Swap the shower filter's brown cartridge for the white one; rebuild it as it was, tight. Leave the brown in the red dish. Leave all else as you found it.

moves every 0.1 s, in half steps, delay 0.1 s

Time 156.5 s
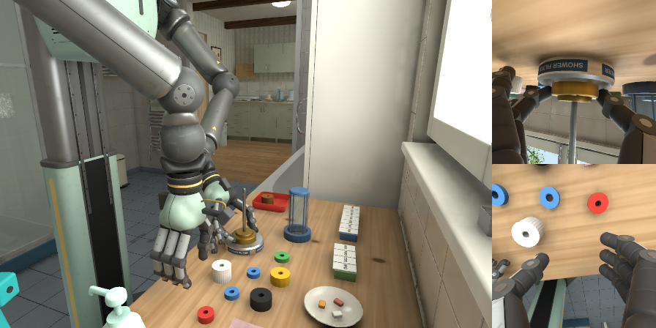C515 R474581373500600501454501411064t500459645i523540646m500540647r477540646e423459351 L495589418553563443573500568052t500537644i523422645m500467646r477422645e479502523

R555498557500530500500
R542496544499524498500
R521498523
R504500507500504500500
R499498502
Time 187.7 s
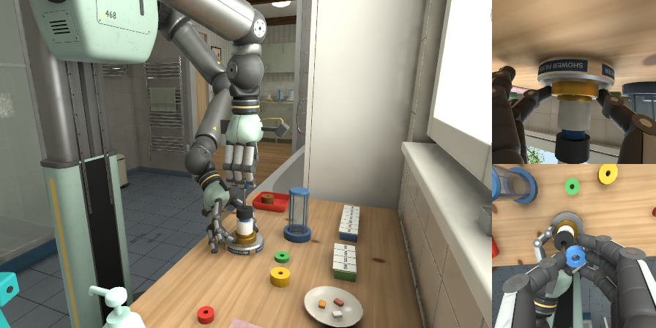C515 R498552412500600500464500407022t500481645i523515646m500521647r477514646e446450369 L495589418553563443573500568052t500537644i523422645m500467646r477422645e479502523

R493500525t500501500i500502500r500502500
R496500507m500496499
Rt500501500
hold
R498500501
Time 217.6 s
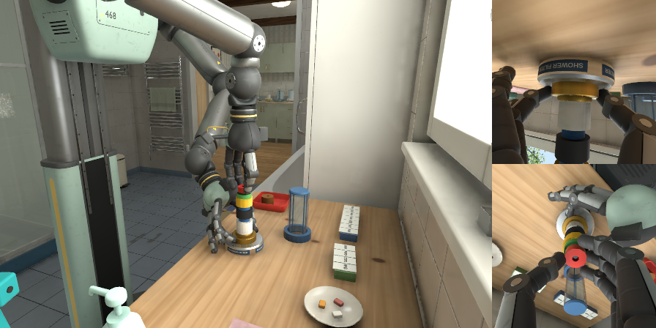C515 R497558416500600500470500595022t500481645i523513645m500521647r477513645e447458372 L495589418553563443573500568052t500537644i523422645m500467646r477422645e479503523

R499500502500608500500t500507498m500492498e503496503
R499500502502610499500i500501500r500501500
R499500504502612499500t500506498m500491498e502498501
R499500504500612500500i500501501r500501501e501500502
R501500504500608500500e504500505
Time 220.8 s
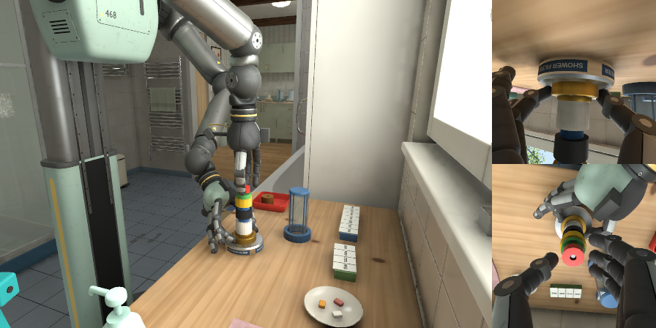C515 R497558417500600500507500600038t500471645i523527647m500527647r477527647e451447374 L495590418553563443573500568052t500537644i523422645m500467646r477422645e479502523

R498498501500390500500
R498500501500392500500e514470519
R498498501499390498500
R498498501499390498500e508480512
R498498501500390500500e507490508
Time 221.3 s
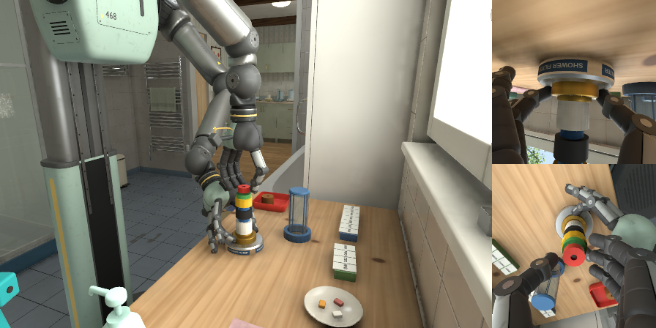C515 R497557417500600500424500565038t500471645i523527647m500527647r477527647e454438378 L495589418553563443573500568052t500537644i523422645m500467646r477422645e479503523

R498498501500392500500e503500503
R500498500500390500500e500508500
R498500501500390500500e502504501
R498500501500390500500e503502503
R498498501499390498500e500506500 Le496500495
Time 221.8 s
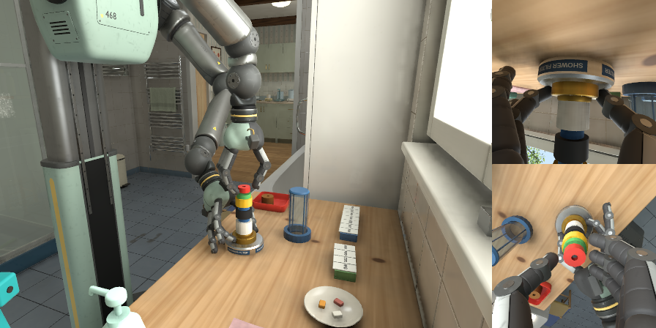C515 R497557417500600500409500458038t500471645i523527647m500527647r477527647e454437379 L495589418553563443573500568052t500537644i523422645m500467646r477422645e479503523

R496500501499392498500e501502502
R496498501500390500500e503500503
R499496502500390500500e503500503
R499498502499394498500e503500503 Le497500497
R496500501499398498500
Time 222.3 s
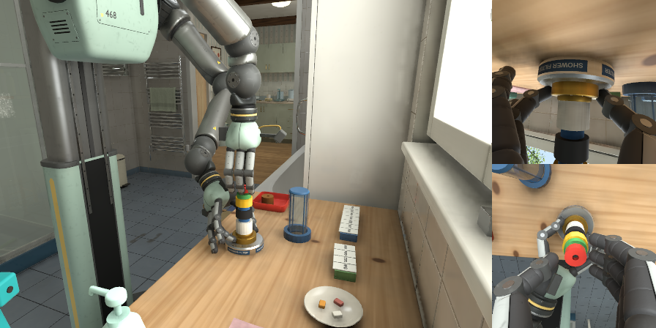C515 R497557417500600500490500401038t500471645i523527647m500527647r477527647e454437379 L495589418553563443573500568052t500537644i523422645m500467646r477422645e479502523

R496500501500416500500
R498498501500438500500
R498498501500460500500
R498498501500484500500
hold
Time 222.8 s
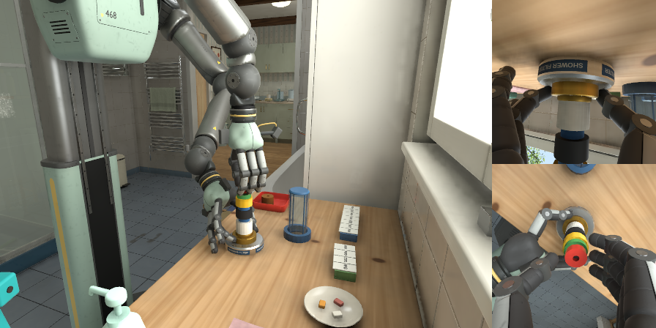C515 R497557417500600500548500412038t500471645i523527647m500527647r477527647e456433381 L495589418553563443573500568052t500537644i523422645m500467646r477422645e479502523

hold
R498500499t500502500i500498500m500498500r500498500
R498502499t500505500i500495500m500495500r500495500
Rt500508500
Rt500505500i500495500m500495500r500495500
Rt500505500i500495500m500495500r500495500
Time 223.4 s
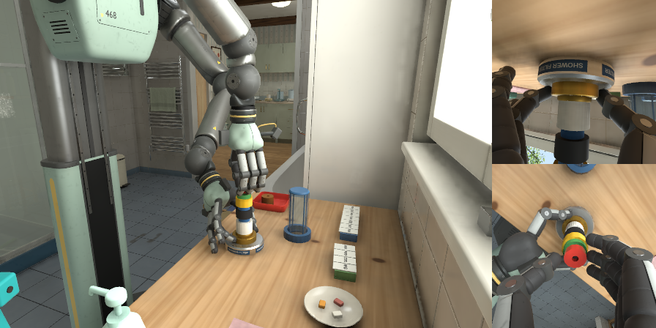C515 R497558417500600500548500412030t500476645i523523647m500523647r477523647e456433381 L495589418553563443573500568052t500537644i523422645m500467646r477422645e479502523

R498498501500502500500t500505500i500495500m500495500r500495500
R498498501500518500500t500506498i500498499m500497499r500498499
R499498502500538500500t500514495i500494498m500492497r500494498
R499500502500564500500t500521490i500491496m500488495r500491496
R498498501500586500500t500519491m500487495
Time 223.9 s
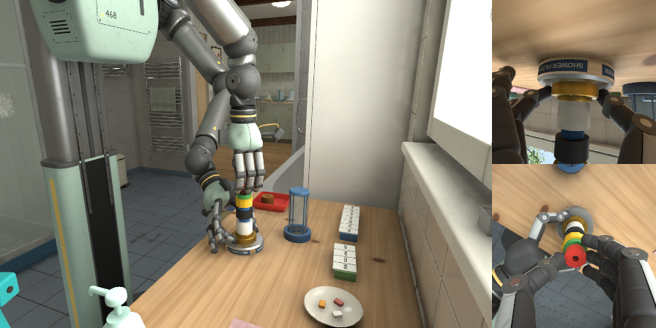C515 R497558417500600500529500404022t500482644i523517645m500522647r477516645e455434380 L495589418553563443573500568052t500537644i523422645m500467646r477422645e479502523

R501498498500600500500t500519492i500492498m500483495r500492498
R501498498500606500500t500516493i500496499r500496499
R499498496500610500500t500515494
R499498496500610500500t500513495i500500501m500482495r500500501
R499498496500610500500t500511496i500502501m500486496r500502501
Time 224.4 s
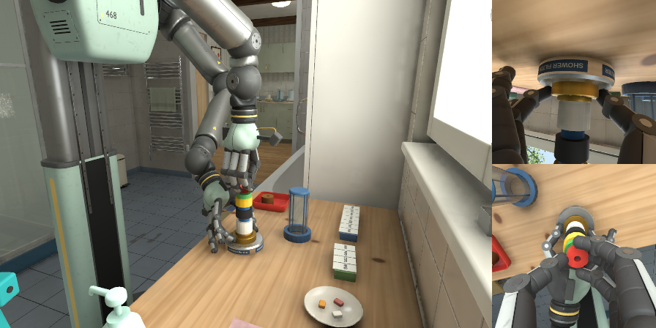C515 R497558417500600500438500421021t500484643i523508643m500523647r477508643e453443376 L495589418553563443573500568052t500537644i523422645m500467646r477422645e479502523

R497498497500610500500t500509497i500503502m500488497r500503502
R495498497500610500500t500507497i500504501m500489497r500504501e489526491
R495498497500610500500t500506498i500504501m500490497r500504501
R495498497500612500500t500505498i500504501m500492498r500504501
R496500499500608500500t500505499m500491498
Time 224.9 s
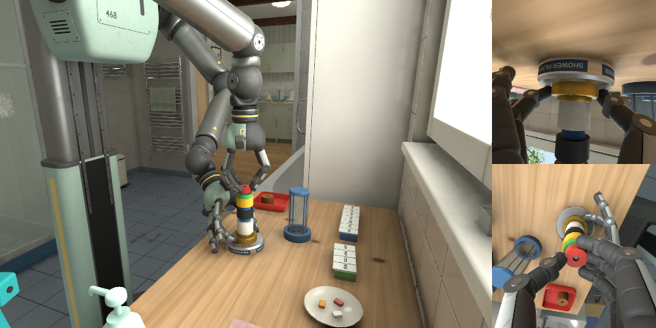C515 R498558417500600500401500513022t500482644i523512645m500522647r477512645e450451373 L495589418553563443573500568052t500537644i523422645m500467646r477422645e479502523

R496500499500610500500t500506498
R494498500502612499500t500508497i500499500m500490497r500499500
R494498502502612499500i500499500r500499500e493522498
R494500502500608500500t500509497e504504505
R494500502500610500500
